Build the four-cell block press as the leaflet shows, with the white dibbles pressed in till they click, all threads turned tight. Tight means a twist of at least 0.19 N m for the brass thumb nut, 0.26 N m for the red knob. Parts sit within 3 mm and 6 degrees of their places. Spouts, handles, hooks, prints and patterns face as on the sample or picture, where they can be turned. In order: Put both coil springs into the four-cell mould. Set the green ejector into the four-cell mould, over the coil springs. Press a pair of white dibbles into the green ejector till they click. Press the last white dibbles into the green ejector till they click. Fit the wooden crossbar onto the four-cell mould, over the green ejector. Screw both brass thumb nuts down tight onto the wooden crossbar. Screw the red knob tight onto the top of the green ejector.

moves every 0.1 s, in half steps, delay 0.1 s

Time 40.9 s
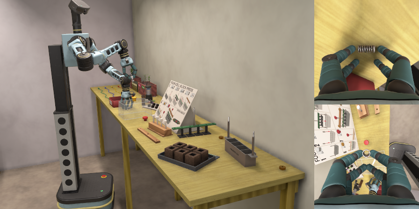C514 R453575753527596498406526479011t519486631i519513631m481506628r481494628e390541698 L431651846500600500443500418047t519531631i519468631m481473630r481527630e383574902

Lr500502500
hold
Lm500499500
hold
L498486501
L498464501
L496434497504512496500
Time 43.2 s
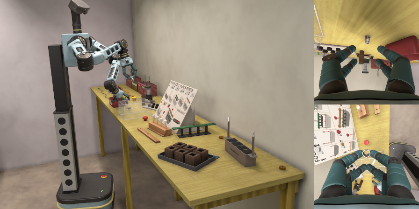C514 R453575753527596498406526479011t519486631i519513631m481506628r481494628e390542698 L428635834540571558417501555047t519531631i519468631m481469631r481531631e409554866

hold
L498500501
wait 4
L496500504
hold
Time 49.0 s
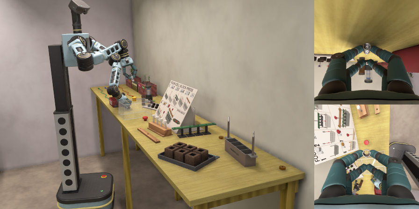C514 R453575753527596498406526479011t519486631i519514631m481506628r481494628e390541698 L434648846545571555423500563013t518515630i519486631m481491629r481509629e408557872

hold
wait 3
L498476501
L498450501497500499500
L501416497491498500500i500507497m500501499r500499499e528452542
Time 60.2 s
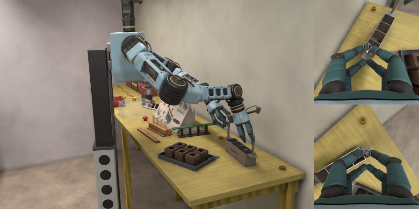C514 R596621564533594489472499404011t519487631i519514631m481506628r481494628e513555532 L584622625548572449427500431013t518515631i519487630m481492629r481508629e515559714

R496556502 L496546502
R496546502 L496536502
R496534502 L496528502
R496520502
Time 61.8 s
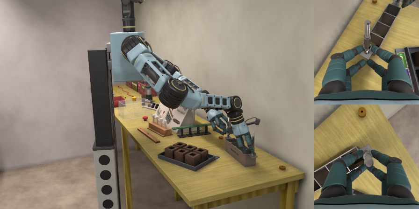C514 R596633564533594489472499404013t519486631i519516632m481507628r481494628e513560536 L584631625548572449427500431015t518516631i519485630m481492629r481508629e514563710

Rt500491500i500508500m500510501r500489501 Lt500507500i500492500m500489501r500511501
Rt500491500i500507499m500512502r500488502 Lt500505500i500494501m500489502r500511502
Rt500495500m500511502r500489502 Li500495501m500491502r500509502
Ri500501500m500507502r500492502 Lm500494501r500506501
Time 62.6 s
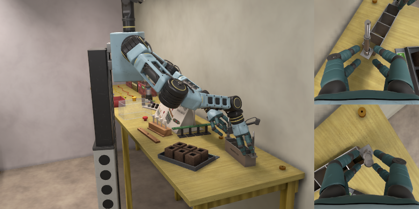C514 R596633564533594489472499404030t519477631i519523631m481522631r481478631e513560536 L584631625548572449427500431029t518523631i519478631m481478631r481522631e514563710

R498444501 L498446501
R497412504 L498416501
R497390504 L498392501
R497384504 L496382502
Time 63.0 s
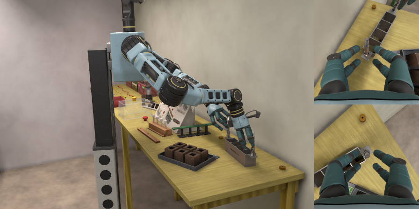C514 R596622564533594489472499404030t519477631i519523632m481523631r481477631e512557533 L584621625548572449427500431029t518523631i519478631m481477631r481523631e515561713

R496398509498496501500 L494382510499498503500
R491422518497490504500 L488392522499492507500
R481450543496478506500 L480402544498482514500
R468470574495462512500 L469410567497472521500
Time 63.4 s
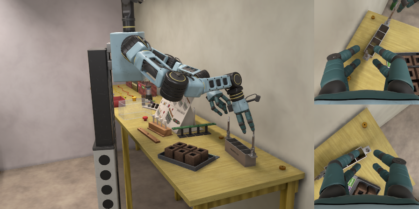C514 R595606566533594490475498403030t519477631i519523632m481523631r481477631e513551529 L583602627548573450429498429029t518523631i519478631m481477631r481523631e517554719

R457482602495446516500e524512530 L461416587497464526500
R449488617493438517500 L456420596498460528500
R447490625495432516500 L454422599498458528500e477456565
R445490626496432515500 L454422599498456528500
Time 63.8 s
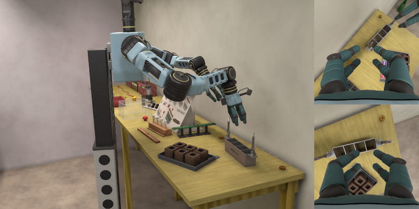C514 R588603583527596495506493400030t519477631i519523632m481523631r481477631e516552533 L576587641546579459447488416029t518523631i519478631m481477631r481523631e515548730

R445492626496430515500 L454424599498456528500
R445494626498430514500 L454426599497454526500
R447496625502430513500 L455428601499452525500
R447498625503430510500 L455428601500452522500
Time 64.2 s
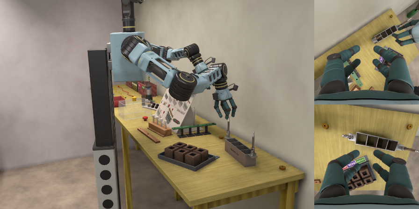C514 R579602605519598503547493412030t519477631i519523632m481523631r481477631e522554541 L569574658543585469473480406029t518523631i519478631m481477631r481523631e509540741

R447498625504430509500 L453428602500450522500
R446500624505430506500 L453428602501450520500
R446502624507430505500 L453430602501448520500
R446506624507430505500e520510580 L455430601502448517500
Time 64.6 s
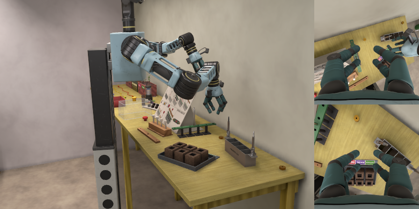C514 R570602627511599511579498439030t519477631i519523632m481523631r481477631e528555552 L561562676540590481504478403029t518523631i519478631m481477631r481523631e501533749

R446508624509430504500e516510581 L454428599503448514500
R446512624511430504500e511510584 L454428599503448514500
R445516622513430500500 L454428599504448512500
R447520621515432499500 L454430599504446512500
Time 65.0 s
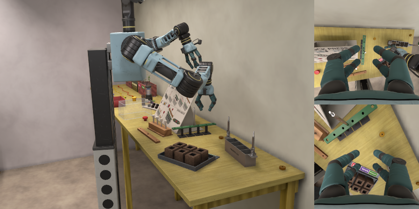C514 R560604649502598518597502477030t519477631i519523632m481523631r481477631e531557566 L553550694537593494535480408029t518523631i519477631m481477631r481523631e492526756

R449520613514436497500 L457434593504450509500
R456518599514444497500 L462440580504456507500
R466514575512456496500 L471454562502466504500
R478508549510470497500 L480468539502476504500
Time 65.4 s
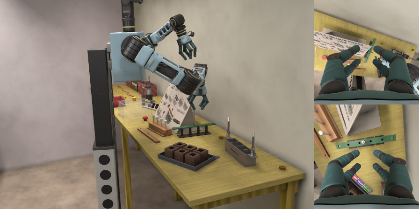C514 R552608669494597525599502515030t519477631i519523632m481523631r481477631e531557581 L546539710533594505560483422029t518523631i519477631m481477631r481523631e484520759

R487504527508484498500 L488482520501486502500
hold
R497500499502498499500
R498500496 L497498499
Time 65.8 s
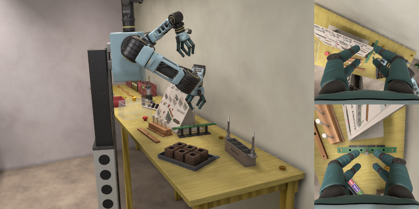C514 R550609674493596528597500525030t519477631i519523632m481523631r481477631e531557586 L544537714531595508566484427029t518523631i519477631m481477631r481523631e481519760

L497498499
hold
hold
hold
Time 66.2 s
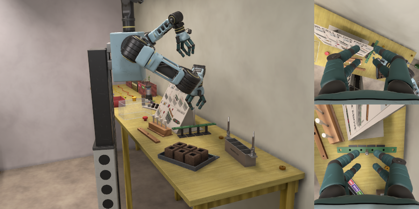C514 R550609674493596528597500525030t519477631i519523632m481523631r481477631e531557586 L544536715531595508566484427029t518523631i519477631m481477631r481523631e481519760

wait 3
R497498495 L497498495
L498500492
hold
hold
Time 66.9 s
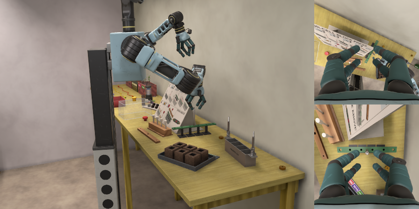C514 R550609674493596528597500525030t519477631i519523632m481523631r481477631e531557585 L544536714531595508566484427029t518523631i519477631m481477631r481523631e481519760

L496498497
hold
hold
R498514496t500501500i500497499m500499500r500501500
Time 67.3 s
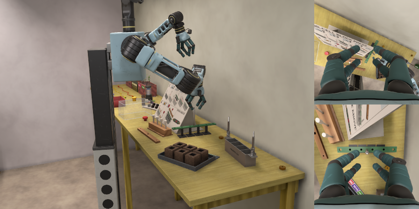C514 R550609674493596528597500525030t519477631i519523632m481523631r481477631e531557585 L544537714531595508566484427029t518523631i519477631m481477631r481523631e481519760

R500532496t500510497i500485495m500486496r500514496
R499552494503500501500t500504500i500497500m500496500r500503500
R500562496t500511496i500484494m500484494r500516494
R499562494t500498502i500504502m500503502r500496502e481524507
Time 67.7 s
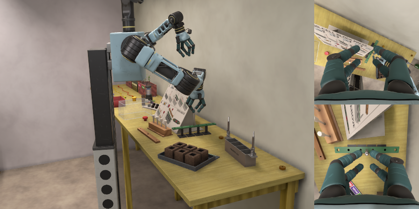C514 R550615673492596528597500525016t519483630i519515630m481516630r481484630e530558585 L544536714531595508566484427029t518523631i519477631m481477631r481523631e481519760

R498552496
R496536497t500495502i500509503
R497524499i500505501m500504501r500496501
Ri500502500
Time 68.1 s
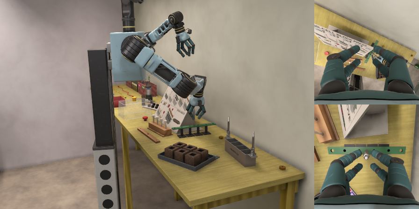C514 R550624673492596529597500525021t519481631i519518631m481518631r481482631e527562586 L544536714531595508566484427029t518523631i519477631m481477631r481523631e481519760

hold
hold
R498498496
L498498496
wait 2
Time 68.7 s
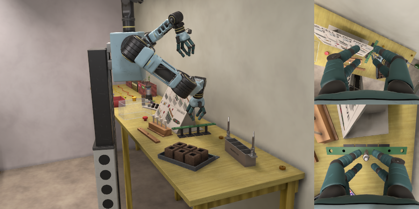C514 R550625673493596529597500525022t519481631i519519631m481519631r481481631e527562586 L544536714531595508566484427029t518523631i519477631m481477631r481523631e481519760

R496498497500502500500t500505500i500495500m500495500r500505500
hold
Rt500505500m500495500r500505500
Rt500505500i500495500m500495500r500505500
Rt500505500i500495500m500495500r500505500
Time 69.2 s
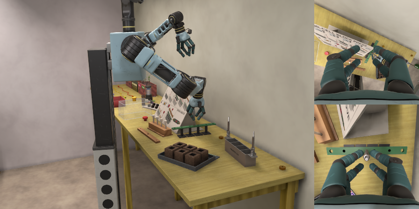C514 R550625673493596529597500524012t519486631i519515631m481514631r481486631e527562586 L544536714531595508566484427029t518523631i519477631m481477631r481523631e481519760

R498498496t500505500m500495500r500505500
Rt500500499i500500501m500495500r500505500
Rt500499500i500501500m500495500r500505500
Rm500495500r500505500
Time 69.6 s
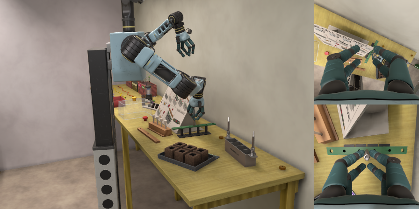C514 R550625673493596529597500524008t519489631i519513632m481508631r481491631e527562586 L544536714531595508566484427029t518523631i519477631m481477631r481523631e481519760

Rt500505498i500492496m500495497r500506497
Rt500514494i500478490m500482490r500518490
Rt500522489i500468482m500472481r500528481
Rt500523487i500467479m500470478r500530478
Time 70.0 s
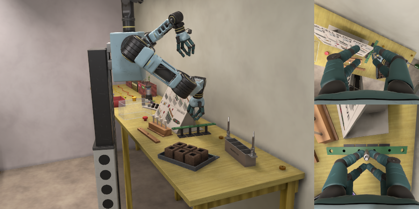C514 R550625673493596528597500524004t519490631i519510630m481505630r481495630e527562586 L544536714531595508566484427029t518523631i519477631m481477631r481523631e481519760

Rr500529479
Rt500522488
Rm500471479
Rt500516492i500475486m500478486r500522486
Rt500510496i500483493m500486493r500514493
Ri500484493m500487493r500513493
hold
R498496496
R498480496
R498458496t500511495i500482491m500485492r500515492
R499424494499502498500t500513494i500480490m500483491r500517491
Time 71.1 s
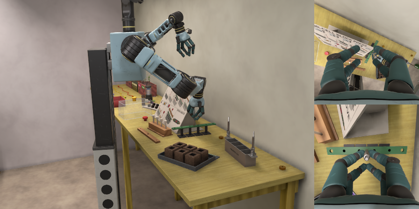C514 R550624673493596528597500524005t519490631i519511631m481505630r481494630e527562586 L544536714531595508566484427029t518523631i519477631m481477631r481523631e481519760

R503398483497508499500t500515492i500477487m500480488r500520488
R510382466496516500500t500517491i500474485m500477486r500523486
R515376450495526503500t500519490i500471482m500474483r500526483e525468461
R519376436495532503500t500521489i500468480m500472481r500528481
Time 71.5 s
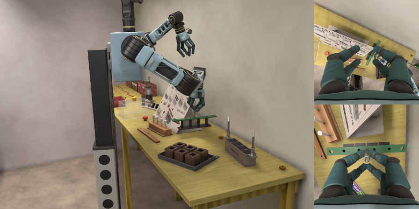C514 R551607670495596527598500518004t519491630i519511631m481505630r481495630e532556580 L544536714531595508566484427029t518523631i519477631m481477631r481523631e481519760

R524378432495536503500t500521488i500467478m500471479r500529479
R525380429494536501500
R524382427494538501500
R526396422494542501500
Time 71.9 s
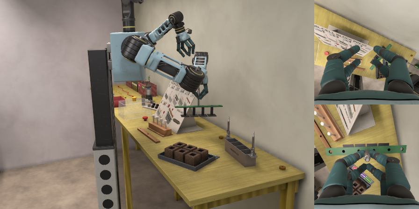C514 R555589660499597525600501500003t519491630i519510631m481505630r481495630e535552574 L544536714531595508566484427029t518523631i519477631m481477631r481523631e481519760

R528412419494544501500
R531434415494546501500e506466445
R530450413496546500500e502468441
R530464413497548499500e496474439
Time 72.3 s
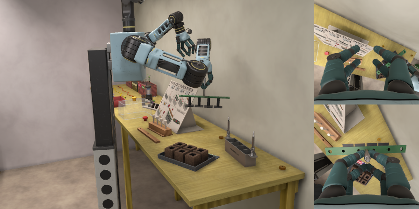C514 R560573647505598522597501475003t519491630i519510631m481505630r481495630e537545566 L544536714531595508566484427029t518523631i519477631m481477631r481523631e481519760

R530474413497548499500e491482442
R530480413497546499500e488474437
R530486413499546498500e485472436
R530490413498546496500
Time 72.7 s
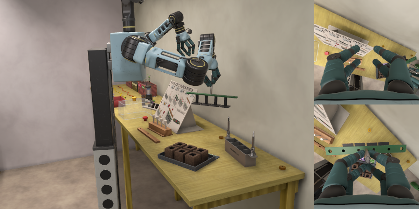C514 R566568632511598518586500449003t519491630i519510631m481505630r481495630e536542555 L544536714531595508566484427029t518523631i519477631m481477631r481523631e481519760

R530494413500546496500
R530494413500546496500
R528496414503546496500
R528498414503546496500
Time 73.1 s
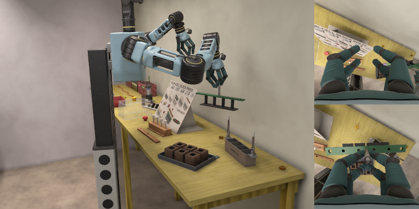C514 R572567617517598514569498428003t519491630i519510631m481505630r481495630e532539544 L544536714531595508566484427029t518523631i519477631m481477631r481523631e481519760

R529500416502546495500
R529508416502546495500
R529520416504544494500
R526542422505540493500
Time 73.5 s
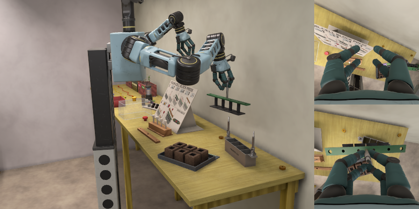C514 R579569601523597510543499410003t519491630i519510631m481505630r481495630e525538533 L544536714531595508566484427029t518523631i519477631m481477631r481523631e481519760

R522562433504536494500
R514574453502526495500
R506574472
R501558488501506497500
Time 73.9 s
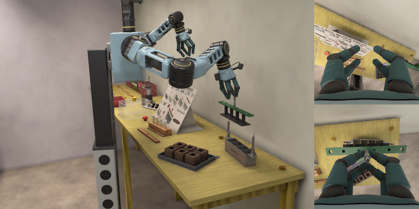C514 R583578591527596507526500403003t519491630i519510631m481505630r481495630e520540529 L544536714531595508566484427029t518523631i519477631m481477631r481523631e481519760

R498538496
R497518499
hold
hold
